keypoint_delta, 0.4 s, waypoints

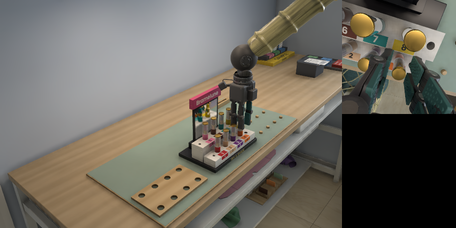R 222 551 1040, 0 100 0, 69 0 73, 29. Base. Camera 1519, -2 44 90, 100 5 0

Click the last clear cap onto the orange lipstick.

R500455500500501501500501501 B500500500
